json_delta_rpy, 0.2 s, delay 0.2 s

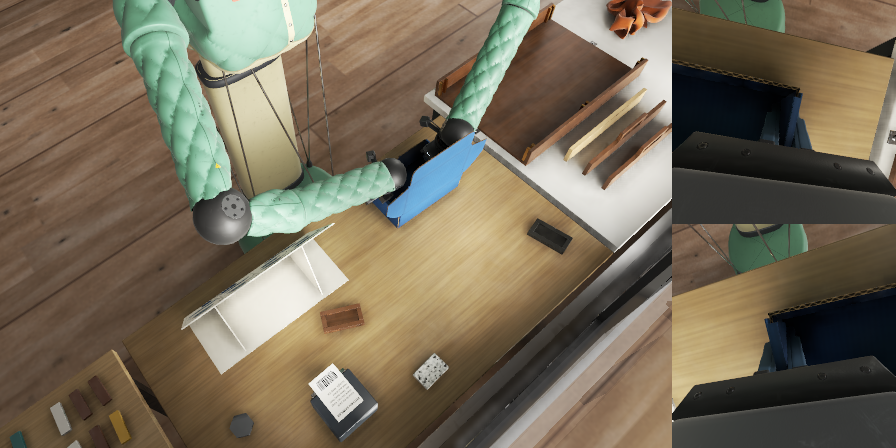R 487 78 21, -37 -1 -93, -3 100 0, 9. L 480 311 27, -40 -1 -92, -2 100 0, 12. Base. Camera 1163 -440 1333, -43 25 -87, 57 82 -5

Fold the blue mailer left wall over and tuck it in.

{"right": {"position": {"x": 0.4, "y": 0.1, "z": -0.2}, "grip": 0.00}, "left": {"position": {"x": 0.2, "y": -0.2, "z": -1.3}, "rotation": {"roll": 0.0, "pitch": 0.1, "yaw": 0.2}, "grip": 0.05}}
